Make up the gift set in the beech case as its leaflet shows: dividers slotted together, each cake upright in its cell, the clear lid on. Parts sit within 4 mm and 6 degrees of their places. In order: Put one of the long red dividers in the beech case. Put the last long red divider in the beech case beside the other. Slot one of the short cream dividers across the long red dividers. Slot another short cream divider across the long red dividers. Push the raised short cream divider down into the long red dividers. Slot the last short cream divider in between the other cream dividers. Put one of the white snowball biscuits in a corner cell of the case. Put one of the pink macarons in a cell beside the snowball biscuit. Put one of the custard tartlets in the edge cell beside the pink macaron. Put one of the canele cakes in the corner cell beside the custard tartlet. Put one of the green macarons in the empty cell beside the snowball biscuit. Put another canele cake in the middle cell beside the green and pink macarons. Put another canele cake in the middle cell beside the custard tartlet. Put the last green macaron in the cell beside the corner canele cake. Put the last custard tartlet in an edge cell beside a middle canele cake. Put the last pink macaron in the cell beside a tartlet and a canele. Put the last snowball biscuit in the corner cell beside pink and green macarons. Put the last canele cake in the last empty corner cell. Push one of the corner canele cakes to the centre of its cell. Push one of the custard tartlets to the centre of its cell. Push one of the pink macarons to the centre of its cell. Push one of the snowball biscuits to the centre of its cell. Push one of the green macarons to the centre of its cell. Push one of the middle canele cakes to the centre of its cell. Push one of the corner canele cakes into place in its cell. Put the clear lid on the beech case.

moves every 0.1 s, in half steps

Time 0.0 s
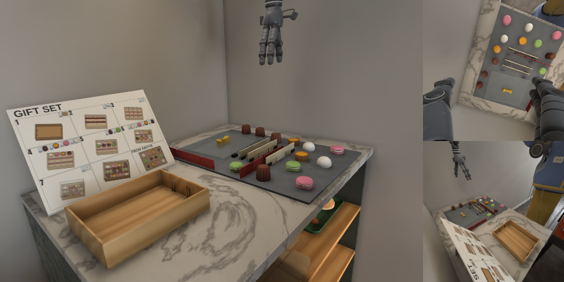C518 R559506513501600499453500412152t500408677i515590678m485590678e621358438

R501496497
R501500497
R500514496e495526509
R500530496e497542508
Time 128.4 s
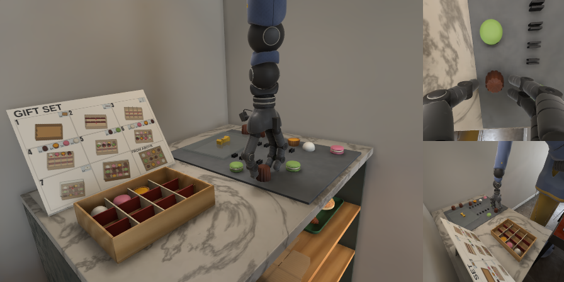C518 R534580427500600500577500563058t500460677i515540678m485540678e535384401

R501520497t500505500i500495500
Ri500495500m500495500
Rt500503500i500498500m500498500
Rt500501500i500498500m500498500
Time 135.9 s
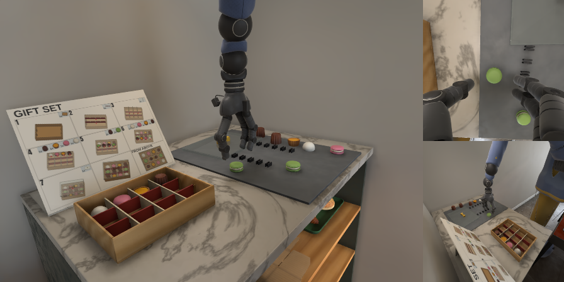C518 R515570444500600500569500572080t500448677i515551678m485550678e527381397

R503508496500498500500t500504500i500496500m500496500
R503522496t500512500i500488500m500488500
R502530499t500512500i500488500
R502532499501500502500t500501500i500499500m500499500
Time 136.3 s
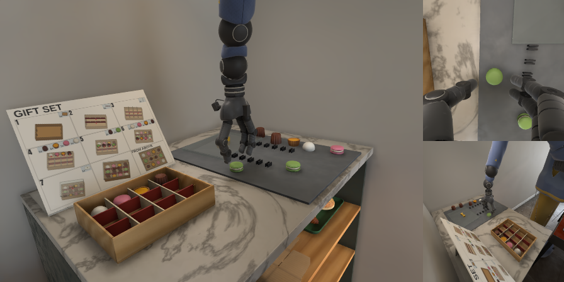C518 R516574444501600500568500573062t500457677i515542678m485542678e527385400

R501538497t500506499i500496500m500495499
R501542497t500503500i500497500m500496500
R501538497t500506499m500495499
R502530499t500512498i500490499m500490499
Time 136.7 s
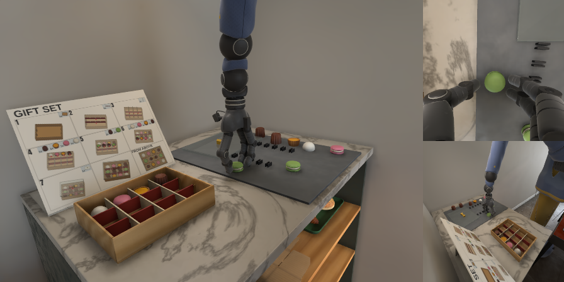C518 R515583444500600500568500573054t500461676i515539678m485538678e526392405

R502516499t500502500i500499500m500499500
Rt500506499i500495500m500495500
Rt500494501i500502501m500503501
Rt500493501
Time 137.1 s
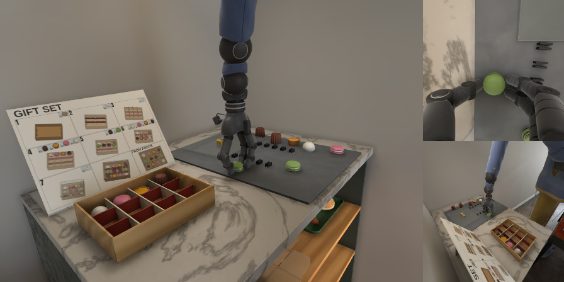C518 R516585444500600501568499573045t500467675i515535677m485535677e525393406

Rt500500502i500497501m500498501
Rt500509501i500489501m500490501
R503502496
R503488496t500511500i500488500m500489500
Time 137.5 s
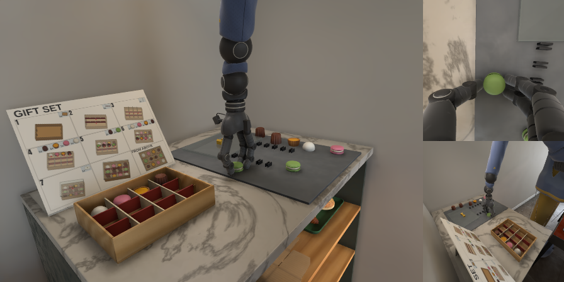C518 R516584444500600500568500573037t500470677i515530678m485529678e525393406

R501468497t500506498i500496498m500497499
R501452497t500512495i500489496m500494497
R503448496t500518492i500485494m500490495
R503466496m500490496
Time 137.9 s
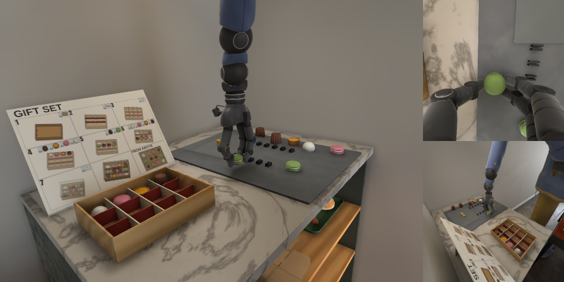C518 R515577444500600500568500573033t500472676i515530678m485526677e526386401

Rt500516495i500484495m500490497
Rt500512497i500486497m500493499
hold
R501494497
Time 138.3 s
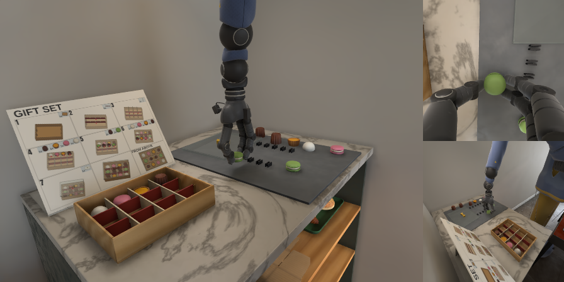C518 R515576444500600500568500573033t500472676i515530678m485525677e527386401

R499480494
R492468488
R470460470
R446460449
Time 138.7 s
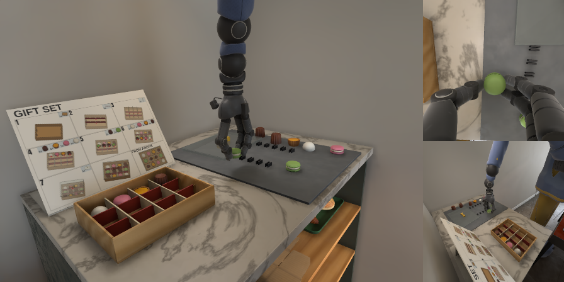C518 R512571441500600500568500573033t500472676i515530678m485525677e526381397

R428470431
R416482421
R411492415i500486496
R412496416
